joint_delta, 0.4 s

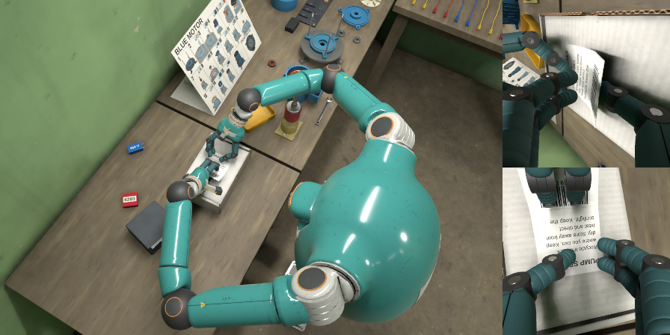R joints 60 53 -47 105 79 -65 56, 494 -82 895, 19 52 -84, 98 -5 19, 22, tips 0 -20 145, 12 20 147, -12 19 147. L joints 68 48 -58 99 95 -52 -33, 474 -10 908, 4 -71 -70, -4 70 -71, 18, tips 0 19 146, 12 -17 146, -12 -17 146. Torso joints 470. Base. Camera 124 471 2086, 19 -42 -89, -87 -48 5

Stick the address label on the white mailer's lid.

R499499495503489500505512t500488503i500500500m500500500 L479569518535547495459512t500508499i500494500m500495500 B500500500
